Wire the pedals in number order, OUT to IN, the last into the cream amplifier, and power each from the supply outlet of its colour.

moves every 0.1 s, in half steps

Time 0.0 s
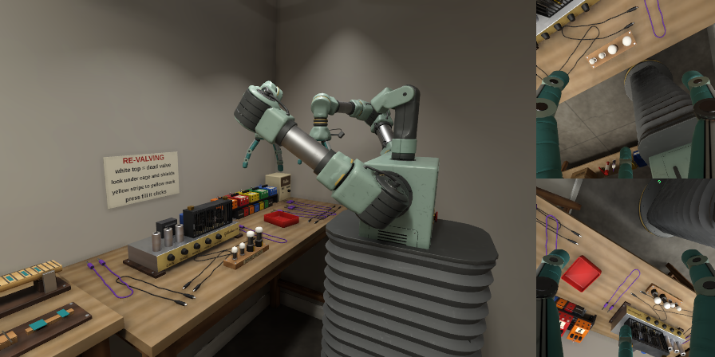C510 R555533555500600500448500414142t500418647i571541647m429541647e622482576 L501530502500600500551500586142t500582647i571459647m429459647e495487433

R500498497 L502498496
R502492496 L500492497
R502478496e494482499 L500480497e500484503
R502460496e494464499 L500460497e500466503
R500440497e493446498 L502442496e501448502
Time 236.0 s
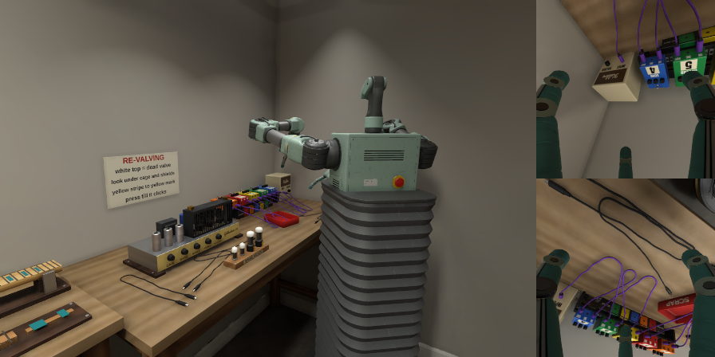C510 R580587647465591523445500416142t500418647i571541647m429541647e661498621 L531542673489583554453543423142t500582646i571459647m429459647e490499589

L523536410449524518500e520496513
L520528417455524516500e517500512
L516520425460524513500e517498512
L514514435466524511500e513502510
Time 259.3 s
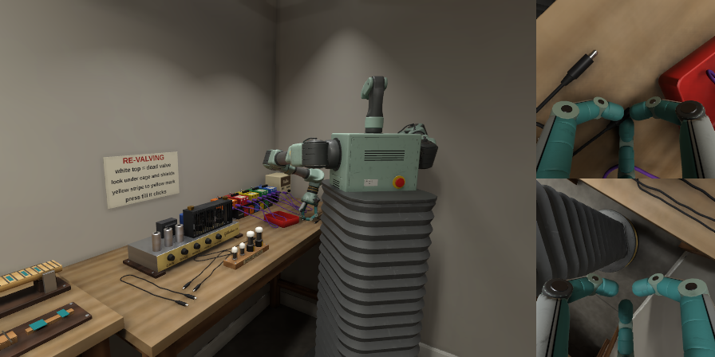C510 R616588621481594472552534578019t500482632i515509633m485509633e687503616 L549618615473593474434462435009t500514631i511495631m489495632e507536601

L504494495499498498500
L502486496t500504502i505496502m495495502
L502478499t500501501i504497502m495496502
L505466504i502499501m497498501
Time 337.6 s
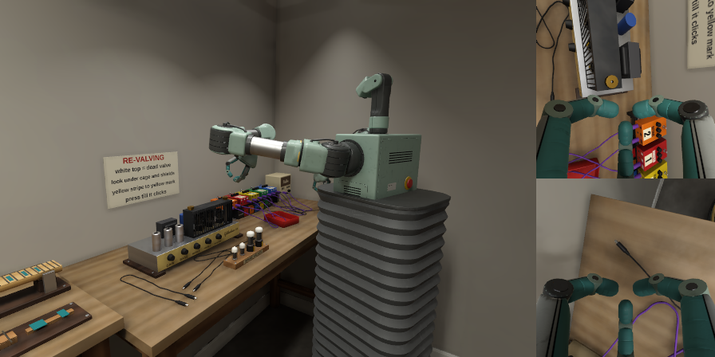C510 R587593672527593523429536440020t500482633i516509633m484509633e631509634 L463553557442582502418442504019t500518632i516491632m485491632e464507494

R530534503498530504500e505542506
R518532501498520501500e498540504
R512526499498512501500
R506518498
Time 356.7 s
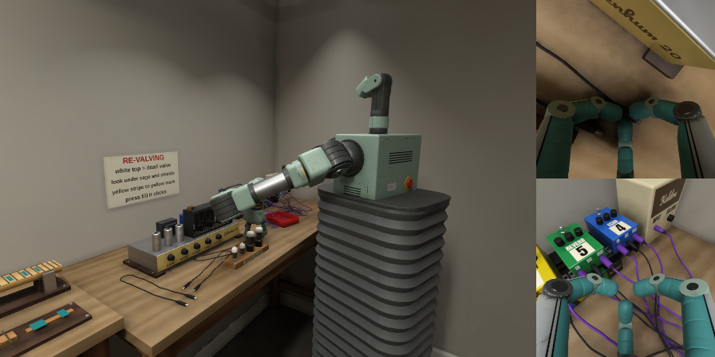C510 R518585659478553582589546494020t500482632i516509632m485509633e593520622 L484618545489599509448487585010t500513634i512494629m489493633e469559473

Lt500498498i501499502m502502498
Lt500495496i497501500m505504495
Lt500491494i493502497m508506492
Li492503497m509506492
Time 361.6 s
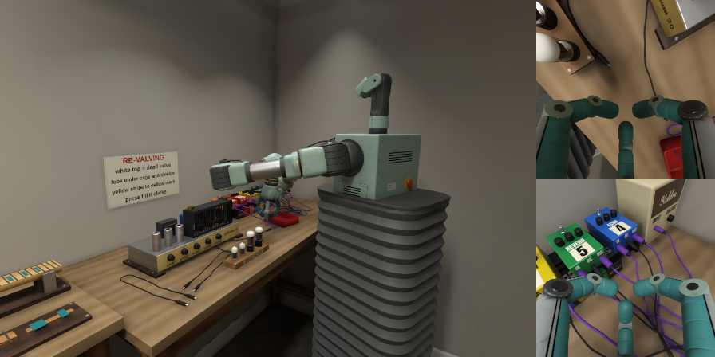C510 R518585659478553582589546494020t500482632i516509632m485509633e593520622 L499595547487599498417490555019t500518632i515491632m485491632e464539493

L499532476
L502520489
hold
hold
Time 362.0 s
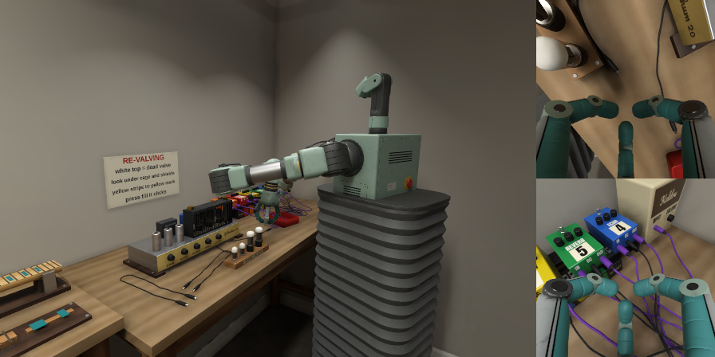C510 R518585659478553582589546494020t500482632i516509632m485509633e593520622 L498599544486599496415490552019t500518632i515491632m485491632e464542490

hold
L503498500
hold
L503498500
hold
L503496500500498500500
L502496499502494499500
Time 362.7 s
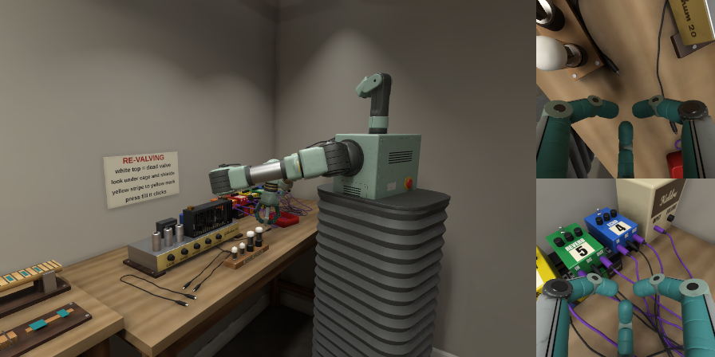C510 R518585659478553582589546494020t500482632i516509632m485509633e593520622 L498600544486599496415490552019t500518632i515491632m485491632e464542490

L502494499502486499500
L500490497502476499500
L500488497503468500500
L500486497503460500500
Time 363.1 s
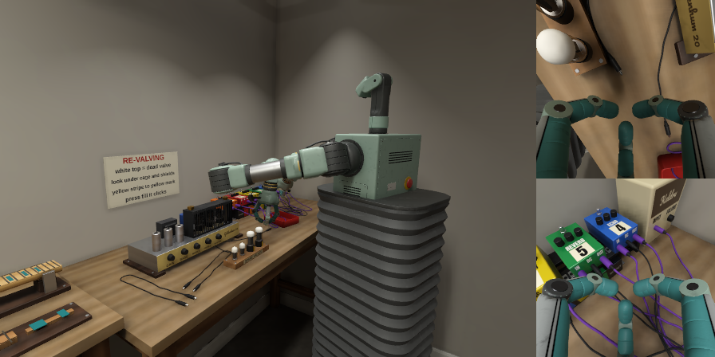C510 R518585659478553582589546494020t500482632i516509632m485509633e593520622 L498599544487599496409490540019t500518632i515491632m485491632e464541490

L499486496503454500500
L499484496503450500500
L498484497503450500500
L499484496503450500500
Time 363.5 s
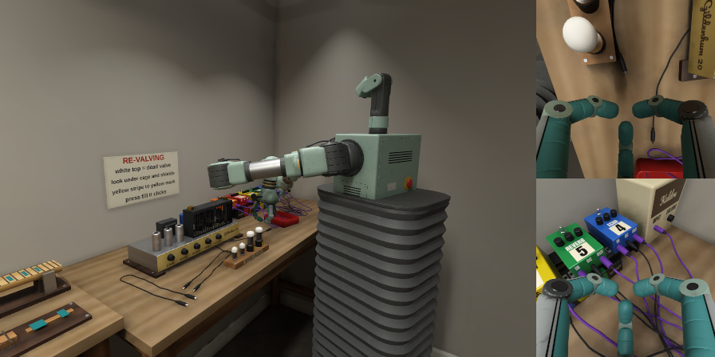C510 R518585659478553582589546494020t500482632i516509632m485509633e593520622 L497597543489599494401490513019t500518632i515491632m485491632e463537490

L499484496503450500500
L499484496503450500500e496490495
L498482497503450500500
L498482497503450500500
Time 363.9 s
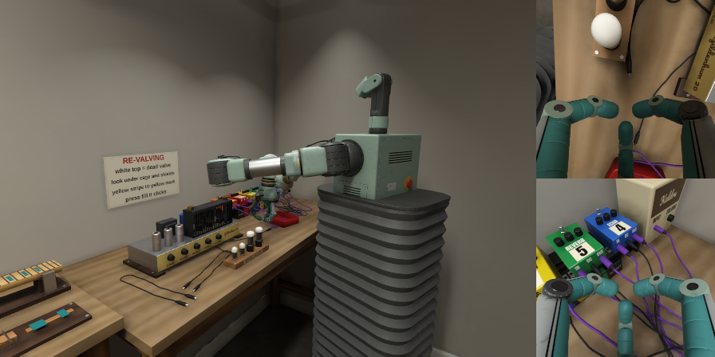C510 R518585659478553582589546494020t500482632i516509632m485509633e593520622 L497594542491599493402490485019t500518632i515491632m485491632e463534489

L498482497503450500500
L499484496503450500500
L500486497503450500500
L499488496502450503500
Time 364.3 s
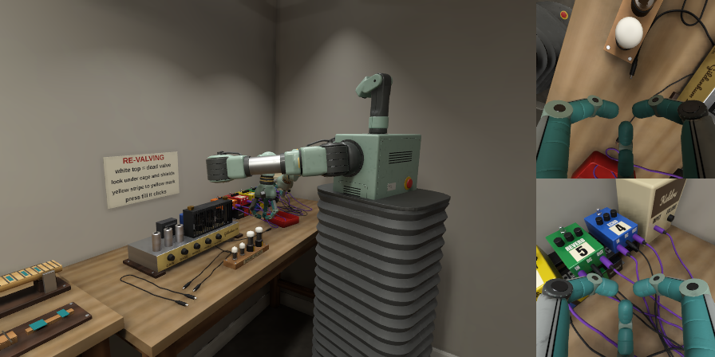C510 R518585659478553582589546494020t500482632i516509632m485509633e593520622 L496592542493599492410490457019t500518632i515491632m485491632e462531488

L499488496502450503500
L499490496502450503500
L499490496502450503500
L498492497502450503500
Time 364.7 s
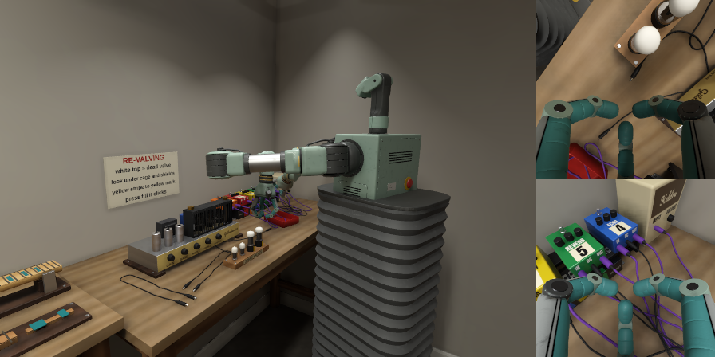C510 R518585659478553582589546494020t500482632i516509632m485509633e593520622 L495591541493599491426489434019t500518632i515491632m485491632e462528487

L498492497502450503500
L496494495501450502500
L495494494501450502500
L494496492501450502500
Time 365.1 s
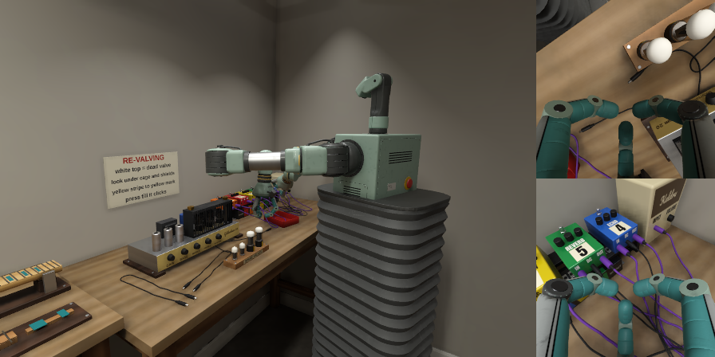C510 R518585659478553582589546494020t500482632i516509632m485509633e593520622 L494591540495599490448489415019t500518632i515491632m485491632e462525486

L493498490502450503500
L493498490501450504500
L493498490501450504500
L493496490500450503500
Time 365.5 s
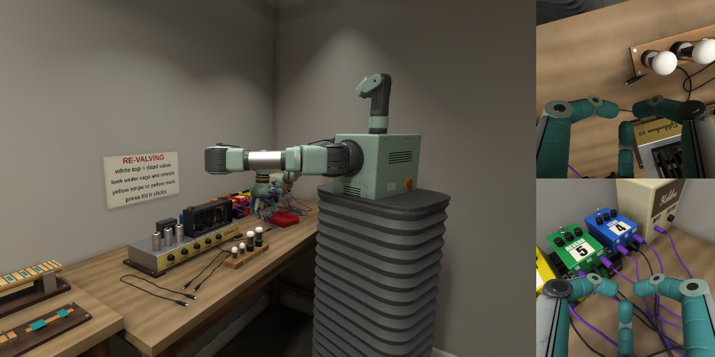C510 R518585659478553582589546494020t500482632i516509632m485509633e593520622 L493591539495599490474489404019t500518632i515491632m485491632e462524485

L493496490500450503500
L493496490500450503500
L494498492501450504500e501502492
L494498492501450504500e500500497
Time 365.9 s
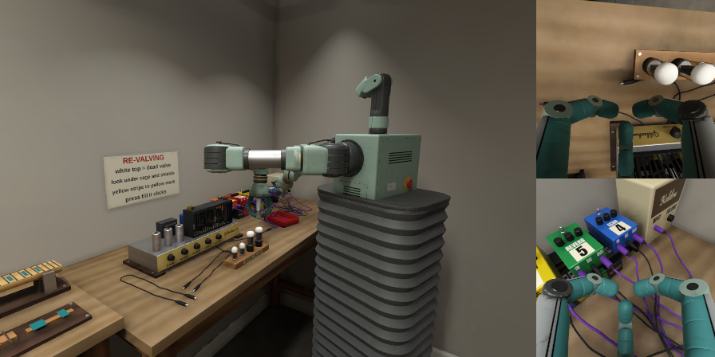C510 R518585659478553582589546494020t500482632i516509632m485509633e593520622 L491591538497599489502489401019t500518632i515491632m485491632e461522483

L495500494500450503500e499500496
L496500495500450503500
L498502497500450503500
L499502496498452504500
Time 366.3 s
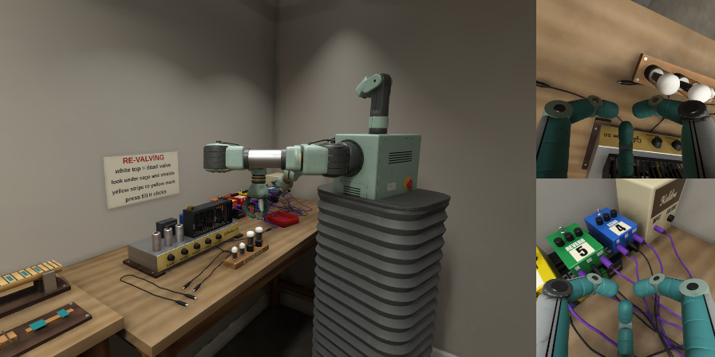C510 R518585659478553582589546494020t500482632i516509632m485509633e593520622 L490591537499599488530489405019t500518632i515491632m485491632e461522481

L499504496498452504500
L499504496497450502500
L500504497500450503500
L500504497498450501500
